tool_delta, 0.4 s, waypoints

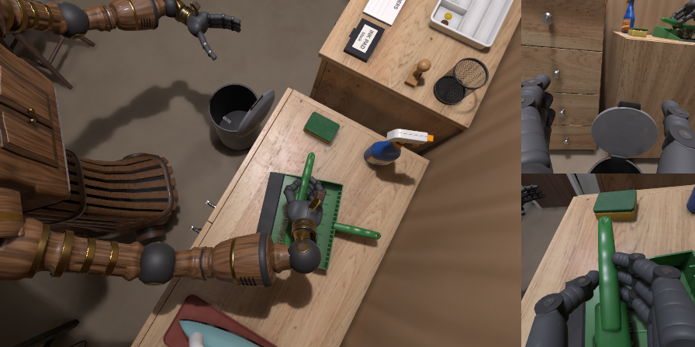R 115 866 140, 10 61 79, 95 16 -25, 16, tips 0 -17 145, 23 13 146, 0 17 146, -23 13 146. L -136 994 686, 83 7 -55, -55 -1 -84, 126, tips 0 76 145, 23 -74 147, 0 -74 147, -23 -74 147. Camera 1740, -1 98 20, 100 1 0

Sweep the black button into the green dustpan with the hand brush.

R528477478488497487485t500526488i500490496m500477489r500488495 L501500499500500500500
